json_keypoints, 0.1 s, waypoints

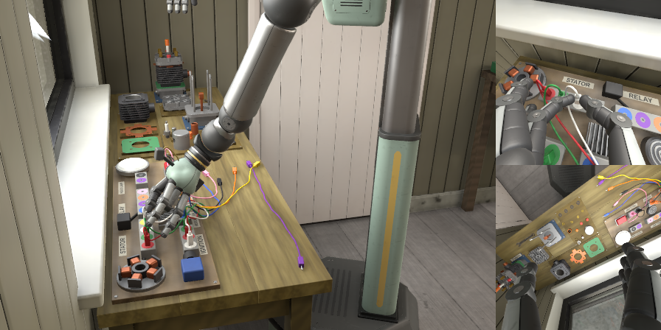R 546 39 454, 0 0 -100, 0 100 0, 126, tips 0 -75 145, 23 74 147, 0 74 147, -23 74 147. L 440 636 83, 57 50 -65, 63 -78 -4, 6, tips 0 11 144, 23 -76 146, 0 -13 146, -23 -76 146. Base. Camera -32 1587 686, 22 -88 -43, -97 -24 -1
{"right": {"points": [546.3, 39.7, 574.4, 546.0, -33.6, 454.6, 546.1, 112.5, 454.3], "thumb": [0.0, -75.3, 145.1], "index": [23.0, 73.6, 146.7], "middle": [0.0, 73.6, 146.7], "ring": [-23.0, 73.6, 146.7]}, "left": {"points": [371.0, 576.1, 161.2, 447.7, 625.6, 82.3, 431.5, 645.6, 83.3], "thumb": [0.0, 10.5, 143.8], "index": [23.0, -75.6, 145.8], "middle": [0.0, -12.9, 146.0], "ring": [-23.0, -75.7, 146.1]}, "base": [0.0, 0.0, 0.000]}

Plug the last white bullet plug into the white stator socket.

{"right": {"points": [546.3, 39.7, 574.4, 546.0, -33.5, 454.5, 546.1, 112.6, 454.3]}, "left": {"points": [374.1, 576.4, 159.6, 449.0, 628.2, 80.8, 436.4, 643.7, 81.5], "thumb": [0.0, 0.7, 139.3], "index": [23.0, -76.5, 144.9], "middle": [0.0, 5.2, 137.7], "ring": [-23.0, -77.2, 145.2]}, "base": [0.7, 0.1, 0.000]}
